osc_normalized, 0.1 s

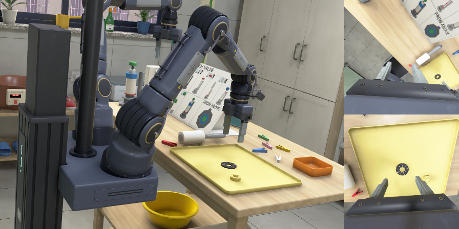R 477 -119 121, 0 0 -100, 0 -100 0, 76. L 407 316 322, 0 0 -100, 69 -73 0, 56. Base. Camera -495 -1297 566, 50 83 -26, 87 -48 12

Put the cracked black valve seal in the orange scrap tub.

[-0.002, -0.003, -0.084, 0.000, 0.000, 0.000, -0.39, 0.000, -0.002, 0.001, 0.000, 0.000, 0.000, -0.02, 0.000, 0.000, 0.000]
